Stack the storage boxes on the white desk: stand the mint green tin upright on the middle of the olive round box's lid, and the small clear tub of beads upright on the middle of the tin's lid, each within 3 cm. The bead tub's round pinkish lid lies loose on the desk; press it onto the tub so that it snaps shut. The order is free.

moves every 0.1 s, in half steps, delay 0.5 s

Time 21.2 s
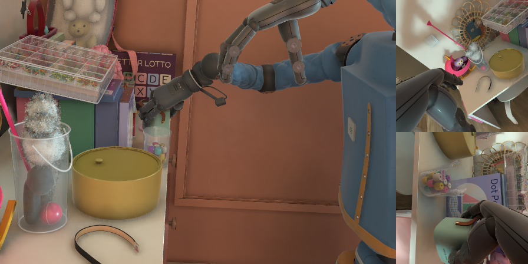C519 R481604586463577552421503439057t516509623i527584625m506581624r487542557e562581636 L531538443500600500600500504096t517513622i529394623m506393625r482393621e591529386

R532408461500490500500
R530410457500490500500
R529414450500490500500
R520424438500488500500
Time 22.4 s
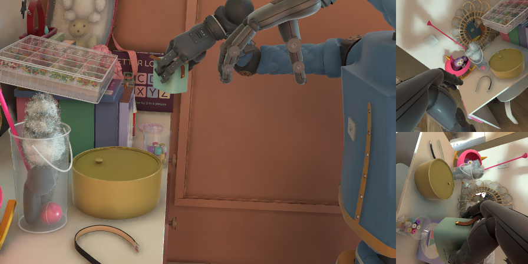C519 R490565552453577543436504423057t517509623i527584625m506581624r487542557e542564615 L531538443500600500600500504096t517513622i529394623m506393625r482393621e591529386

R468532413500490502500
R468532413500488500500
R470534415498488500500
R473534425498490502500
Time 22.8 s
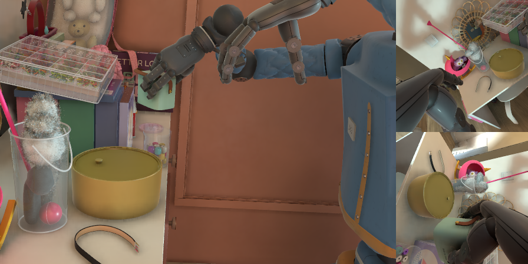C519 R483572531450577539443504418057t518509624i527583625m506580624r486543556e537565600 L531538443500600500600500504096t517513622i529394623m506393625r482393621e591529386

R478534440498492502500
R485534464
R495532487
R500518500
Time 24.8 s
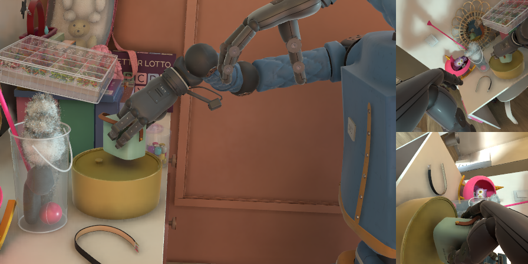C519 R471590503446577532452503412057t517509624i527583625m506580624r486543556e537571577 L531538443500600500600500504096t517513622i529394623m506393625r482393621e591529386

Rt500499500i500501500m500501500
Rt500499500m500501500
Rt501499500i500502500m500502500
Rt501498500i500502500m500502500
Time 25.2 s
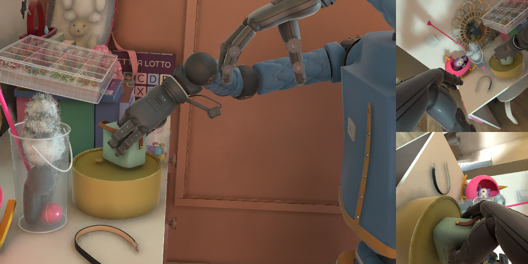C519 R471593503445577532452503412057t517509624i527583625m506580624r486543556e538572577 L531538443500600500600500504096t517513622i529394623m506393625r482393621e591529386

Rt500495500i501506500m500508500r500499502
Rt500490500i501511500m500515500r500499505
Rt500487500i501515500m500519500r500499505
Rt500488499i501513499m500515500r500499505
Rr500499505
Rr500499504
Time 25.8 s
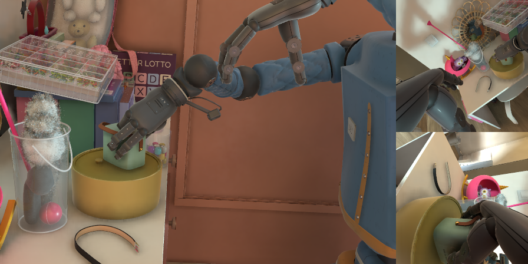C519 R471594503445577532452503412063t517505624i527586625m506583625r486543556e538573577 L531538443500600500600500504096t517513622i529394623m506393625r482393621e591529386

Rr500499503
hold
Rr500500501
hold
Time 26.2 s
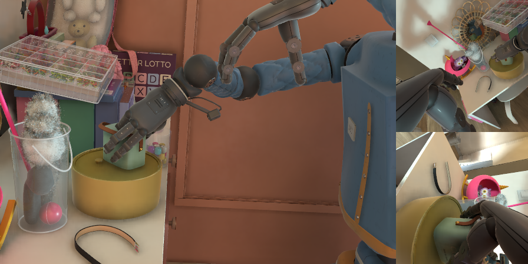C519 R471594503445577532452503412096t517491623i529603625m506603625r487541562e538573577 L531538443500600500600500504096t517513622i529394623m506393625r482393621e591529386

hold
R509478495
R515458489
R522440484
R528434484e494462483
R532436503496508500500
R536444527492518499500
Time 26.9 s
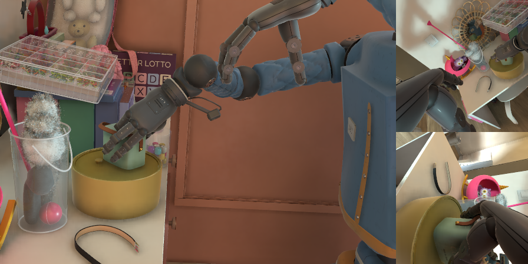C519 R471594503446577533452503412096t517489623i529602625m506605625r487540567e537572577 L531538443500600500600500504096t517513622i529394623m506393625r482393621e591529386

R539456554490526499500
R542466568488532501500
R541472576486536501500e498496548
R539476578486536499500e494472560
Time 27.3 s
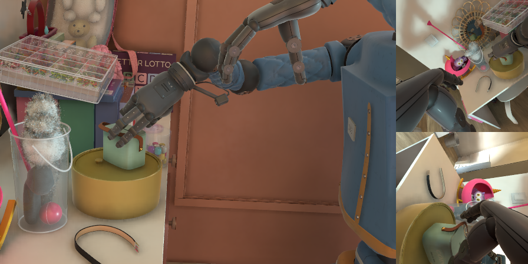C519 R476581499445577532452503412096t517489623i529602625m506605625r487540567e536565575 L531538443500600500600500504096t517513622i529394623m506393625r482393621e591528386

R533482579486536499500e498460566
R527488581486536499500e502476560
R520494584486536499500e507498555
R514502586486536499500
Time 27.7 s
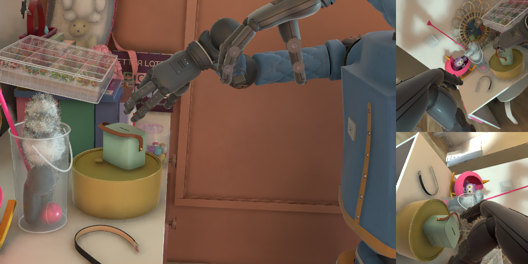C519 R485573511452580536435495424096t517489623i529602625m506605625r487540567e536565583 L531538443500600500600500504096t517513622i529394623m506393625r482393621e591528386

R506510587486536501500
R502516589486534501500e518510562
R500518588486534499500e520484570
R498518588486536499500e523472572
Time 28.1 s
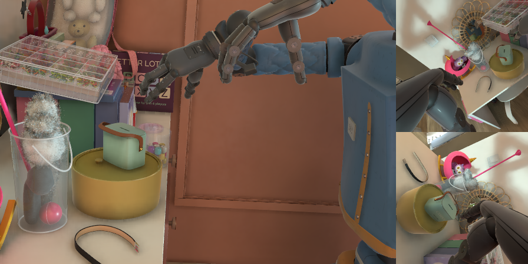C519 R492569528462585538417488445096t517489623i529602625m506605625r487540567e536560597 L531538443500600500600500504096t517513622i529394623m506393625r482393621e591529386

R498518590486536499500e526488565
R498518590486534501500e529508557
R498520590488534501500
R498520588488534499500 L502496502
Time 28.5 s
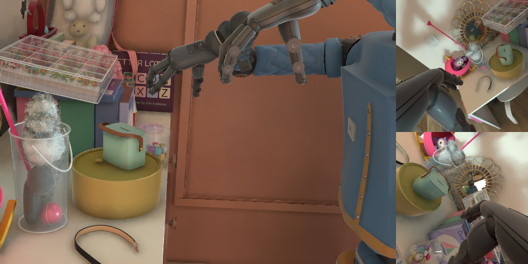C519 R493573547472589537406483470096t517489623i529602625m506605625r487540567e540561611 L531538443500600500600500504096t517513622i529394623m506393625r482393621e591529386

R496520588486536499500
R494522588486536501500i500501500
R492526586486534501500t500504501i500499500m500498500
R488528581486534501500t500501501i500502500m500499500e531510535
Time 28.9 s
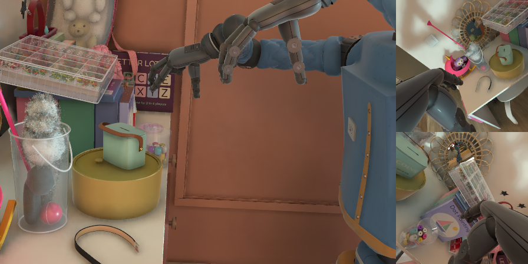C519 R492578566482593533402482498096t517489623i529602625m506605625r487540567e546561625 L531538443500600500600500504096t517513622i529394623m506393625r482393621e591529386

R483532577486534501500e526508526
R477536574486534501500e520512518
R473540572486536501500e515516511
R471544570488536501500e510516505
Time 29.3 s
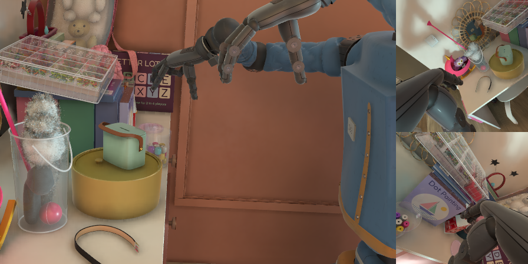C519 R491583585490596527405483526096t517489623i529602625m506605625r487540567e554565634 L531538443500600500600500504096t517513622i529394623m506393625r482393621e591529386

R466546565488534501500
R464548563486534501500
R462552559486534501500
R465554555488532501500
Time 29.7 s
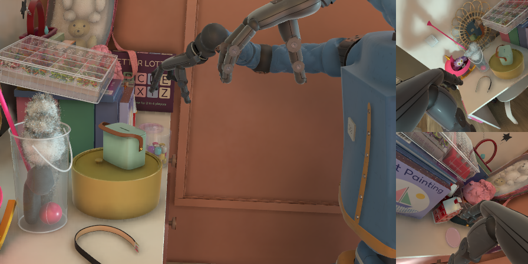C519 R487591602496598517415488552096t517490623i529602625m506604625r487540567e559567639 L531538443500600500600500504096t517513622i529394623m506393625r482393621e591529386

R474554544490526501500
R483552531494518501500
R493546515498508502500
R497536506
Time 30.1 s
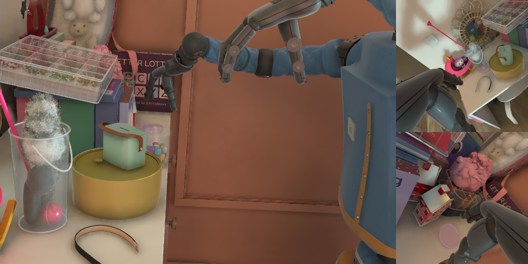C519 R479602616500600507432495574096t517490623i529602625m506604625r487540567e559571638 L531538443500600500600500504096t517513622i529394623m506393625r482393621e591529386

R500520500
R502504500
hold
hold
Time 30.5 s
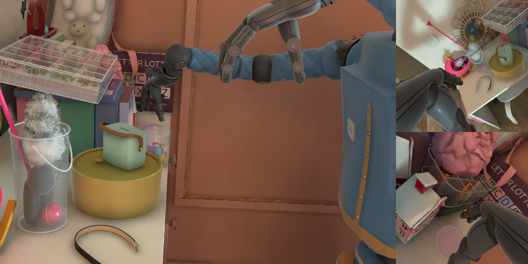C519 R473614624501600500446500584096t517490623i529602625m506604625r487540567e559575636 L531538443500600500600500504096t517513622i529394623m506393625r482393621e591529386

R502498498
hold
R502498498
R502498496
